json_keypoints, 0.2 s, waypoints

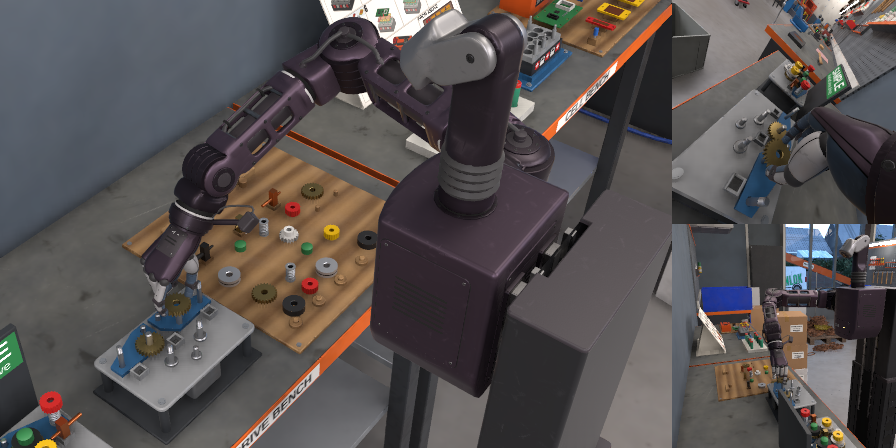R 437 83 1001, 0 0 -100, 5 100 0, 21, tips 13 16 104, 12 63 105, 5 38 53, -9 36 47, -18 35 43. Base. Camera -275 717 1990, 42 -61 -67, -81 -59 3
{"arm": {"points": [437.2, 82.2, 1121.3, 436.0, 62.0, 1001.2, 438.3, 103.3, 1001.4], "thumb": [12.6, 16.4, 104.3], "index": [11.7, 63.0, 104.9], "middle": [5.3, 37.5, 52.9], "ring": [-8.7, 36.0, 47.1], "little": [-18.4, 35.4, 43.0]}, "base": [0.0, 0.0, 0.000]}

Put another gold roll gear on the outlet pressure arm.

{"arm": {"points": [437.5, 81.9, 1116.9, 436.6, 69.1, 996.8, 438.0, 95.4, 996.9], "thumb": [13.1, 28.3, 102.2], "index": [13.3, 51.2, 102.9], "middle": [5.3, 37.6, 52.9], "ring": [-9.0, 35.4, 46.7], "little": [-18.1, 35.4, 43.1]}}
